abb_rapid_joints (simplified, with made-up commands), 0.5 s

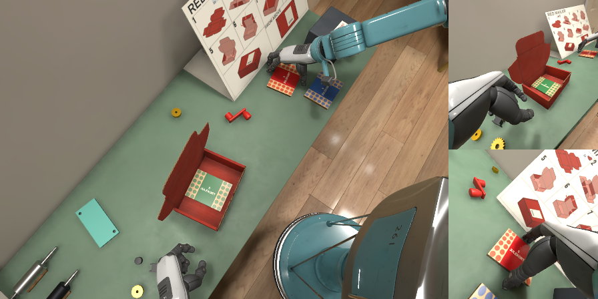R joints 113 85 -124 117 48 -43 55, 481 -407 14, 0 0 -100, 100 -5 0, 95, tips 15 -8 124, 21 102 126, 4 101 125. L joints 57 55 -41 115 81 -63 31, 493 157 112, -22 -45 -87, -91 42 1, 11, tips 15 -29 124, 15 -66 125, 6 -44 75. Torso joints 221. Base. Camera 447 112 770, 13 -29 -95, -91 -42 0
T_ROB_R: MoveAbsJ [113.1,84.8,-124.2,117.5,47.9,-43.0,55.5], v10, fine, tool0;
T_ROB_R: g_MoveTo 94.7;
T_ROB_R: Set_thumb [14.8,-8.2,124.2];
T_ROB_R: Set_index [21.1,101.7,125.6];
T_ROB_R: Set_middle [3.8,101.4,125.1];
T_ROB_L: MoveAbsJ [56.6,54.7,-41.4,115.0,80.6,-63.1,31.2], v10, fine, tool0;
T_ROB_L: g_MoveTo 10.9;
T_ROB_L: Set_thumb [14.6,-28.7,124.0];
T_ROB_L: Set_index [15.1,-65.6,124.9];
T_ROB_L: Set_middle [6.1,-43.7,74.8];
Set_torso [221.3];
Set_base [0.0,0.0,0.0];

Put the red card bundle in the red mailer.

T_ROB_R: MoveAbsJ [113.1,84.8,-124.2,117.5,47.9,-43.0,55.4], v10, fine, tool0;
T_ROB_R: g_MoveTo 59.8;
T_ROB_R: Set_thumb [15.1,2.9,124.5];
T_ROB_R: Set_index [21.0,89.0,125.8];
T_ROB_R: Set_middle [3.8,89.5,125.6];
T_ROB_L: g_MoveTo 11.6;
T_ROB_L: Set_thumb [14.7,-28.9,124.1];
T_ROB_L: Set_index [14.8,-65.7,124.9];
T_ROB_L: Set_middle [6.0,-43.6,74.6];
Set_base [0.1,0.0,0.0];
